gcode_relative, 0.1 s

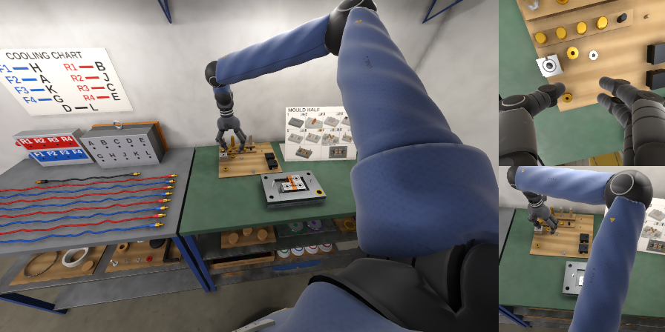R 825 -295 118, -4 -7 -100, -58 -81 8, 53, tips 0 -39 176, 15 37 178, -15 38 178. Base. Head -27 40. Camera 133 -43 610, 68 -34 -65, -45 -89 0

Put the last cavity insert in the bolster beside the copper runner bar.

G91 G1 X4.6 Y2.6 Z-1.3 A0.0 B0.0 C1.0 S53.4
